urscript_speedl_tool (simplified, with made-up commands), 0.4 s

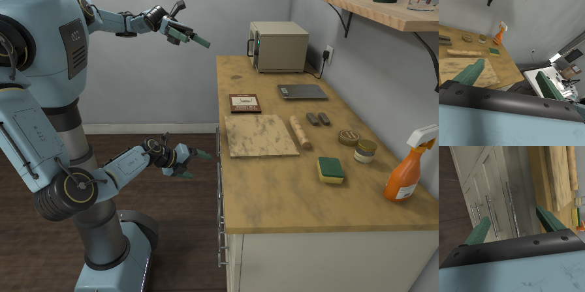R -71 618 797, 69 59 42, 64 -77 1, 97. L -78 236 990, 73 23 -64, -56 -33 -76, 110. Camera 1477, 0 55 83, 100 0 0

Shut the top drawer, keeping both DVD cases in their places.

right: speedl(in_tool([0.036, 0.003, -0.052, 0.06, 0.00, 0.03]), a=5)
right: rq_move(23)
left: speedl(in_tool([0.000, 0.000, 0.000, 0.00, 0.00, 0.00]), a=5)
left: rq_move(0)
